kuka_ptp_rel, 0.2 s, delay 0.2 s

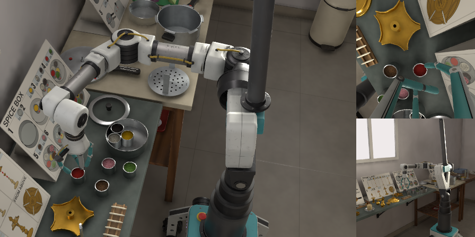R joints 96 12 -87 79 -92 92 -57, 550 91 66, 0 0 -100, 56 -83 0, 70, tips 0 53 155, 31 18 200, -31 18 199. Torso joints 249. Camera 246 1029 1479, 0 -66 -76, -99 -9 8

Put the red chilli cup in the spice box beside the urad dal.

PTP_REL {A1 -0.84, A2 -0.17, A3 -0.48, A4 -0.28, A5 -0.70, A6 -0.82, A7 -0.10}
GRIP(70.3)
